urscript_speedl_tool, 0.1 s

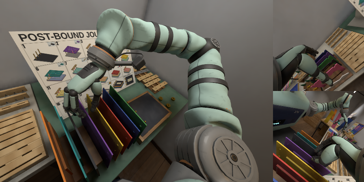R -72 228 137, 9 96 -25, -70 -12 -70, 13, tips 13 26 105, 18 52 105, 3 52 105. L -385 177 -74, 0 100 -1, 68 -1 -73, 81, tips 13 10 103, 18 -89 104, 3 -90 105. Base. Head -44 32. Camera 411, 16 69 71, 97 -22 0

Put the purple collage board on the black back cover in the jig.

speedl(in_tool([-0.013, -0.010, 0.063, 0.06, 0.08, 0.02]), a=5) # right
rq_move(215) # right
set_thumb([0.000, 0.000, 0.000]) # right
set_index([0.000, 0.000, 0.000]) # right
set_middle([0.000, 0.000, 0.000]) # right
speedl(in_tool([0.000, 0.000, 0.000, 0.00, 0.00, 0.00]), a=5) # left
rq_move(0) # left
set_thumb([0.000, 0.000, 0.000]) # left
set_index([0.000, 0.000, 0.000]) # left
set_middle([0.000, 0.000, 0.000]) # left
set_base([0.000, 0.000, 0.00])
set_head([0.00, 0.00])
